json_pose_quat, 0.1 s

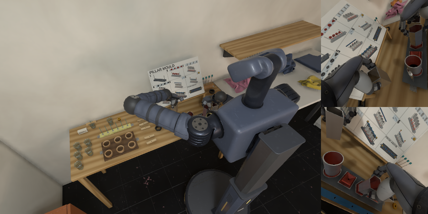R 450 -98 115, 0 0 -100, 100 0 0, 39, tips 14 18 124, 23 72 126, 6 72 125, -11 43 56, -22 42 51. L 541 126 161, 0 0 -100, -70 71 0, 37, tips 15 -22 124, 24 -74 126, 6 -74 125, -10 -43 56, -22 -42 51. Base. Camera -286 486 1097, 66 -20 -72, -37 -93 -8
{"right": {"position": [0.450, -0.098, 0.115], "rotation": [0.001, -0.705, -0.709, 0.003], "gripper": 0.039, "thumb": [0.014, 0.018, 0.124], "index": [0.023, 0.072, 0.126], "middle": [0.006, 0.072, 0.125], "ring": [-0.011, 0.043, 0.056], "little": [-0.022, 0.042, 0.051]}, "left": {"position": [0.541, 0.126, 0.161], "rotation": [0.000, 0.380, -0.925, -0.002], "gripper": 0.037, "thumb": [0.015, -0.022, 0.124], "index": [0.024, -0.074, 0.126], "middle": [0.006, -0.074, 0.125], "ring": [-0.010, -0.043, 0.056], "little": [-0.022, -0.042, 0.051]}, "base": [0.000, 0.000, 0.000]}

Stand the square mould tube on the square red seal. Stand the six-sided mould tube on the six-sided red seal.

{"right": {"position": [0.451, -0.098, 0.108], "gripper": 0.024, "thumb": [0.016, 0.035, 0.121], "index": [0.023, 0.064, 0.124], "middle": [0.007, 0.065, 0.123], "ring": [-0.011, 0.043, 0.055], "little": [-0.021, 0.042, 0.052]}, "left": {"position": [0.541, 0.125, 0.161], "gripper": 0.022, "thumb": [0.017, -0.043, 0.118], "index": [0.023, -0.062, 0.123], "middle": [0.006, -0.063, 0.122], "ring": [-0.010, -0.044, 0.056], "little": [-0.021, -0.041, 0.051]}}
